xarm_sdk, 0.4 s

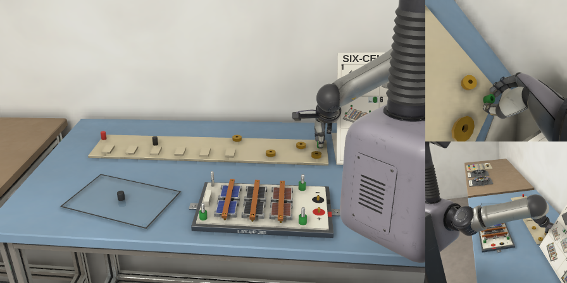R 504 -394 28, 2 -3 -100, 66 -75 3, 25, tips 12 21 105, 20 58 106, 5 58 106, -9 34 55. Base. Camera -297 663 694, 69 -57 -45, -65 -75 -5
arm.set_servo_cartesian([504.4, -394.0, 27.6, 178.1, 0.1, 41.1])
arm.set_gripper_position(259)
arm.move_thumb(12.5, 20.8, 104.6)
arm.move_index(20.4, 57.7, 105.5)
arm.move_middle(5.1, 58.2, 105.6)
arm.move_ring(-8.7, 33.7, 55.1)
base.move(0.0, 0.0, 0.0)

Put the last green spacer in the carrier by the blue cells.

arm.set_servo_cartesian([503.9, -394.1, 23.5, 178.1, 0.0, 41.0])
arm.set_gripper_position(258)
arm.move_thumb(12.6, 20.6, 104.6)
arm.move_index(20.4, 57.8, 105.5)
arm.move_middle(5.1, 58.3, 105.6)
base.move(0.1, 0.1, 0.0)
